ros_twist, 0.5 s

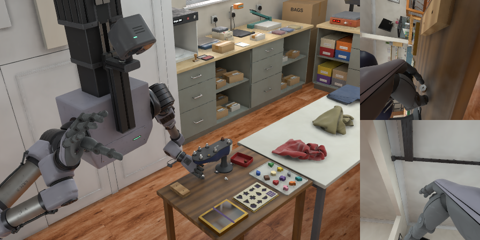R 429 -272 830, 91 40 9, 0 -23 97, 96, tips 15 -12 123, 26 105 124, 5 106 125, -16 106 122, -40 102 103. L -72 575 17, 39 59 -71, -89 42 -14, 15, tips 15 -25 124, 22 -68 126, 5 -44 75, -11 -40 66, -27 -38 60. Base. Camera 1056 -659 1232, -64 62 -46, 72 69 -7

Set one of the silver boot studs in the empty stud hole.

right_twist: {linear: {x: 0.000, y: 0.000, z: 0.000}, angular: {x: 0.00, y: 0.00, z: 0.00}}
right_gripper: {position: 0.096}
right_thumb: {thumb_x: 0.000, thumb_y: 0.000, thumb_z: 0.000}
right_index: {index_x: 0.000, index_y: 0.000, index_z: 0.000}
right_middle: {middle_x: 0.000, middle_y: 0.000, middle_z: 0.000}
right_ring: {ring_x: 0.000, ring_y: 0.000, ring_z: 0.000}
right_little: {little_x: 0.000, little_y: 0.000, little_z: 0.000}
left_twist: {linear: {x: 0.000, y: 0.000, z: 0.000}, angular: {x: 0.00, y: 0.00, z: 0.00}}
left_gripper: {position: 0.000}
left_thumb: {thumb_x: 0.000, thumb_y: -0.015, thumb_z: 0.000}
left_index: {index_x: -0.003, index_y: 0.019, index_z: 0.000}
left_middle: {middle_x: 0.000, middle_y: 0.000, middle_z: 0.000}
left_ring: {ring_x: 0.000, ring_y: 0.000, ring_z: 0.000}
left_little: {little_x: 0.000, little_y: 0.000, little_z: 0.000}
cmd_vel: {linear: {x: 0.000, y: 0.000}, angular: {z: 0.000}}
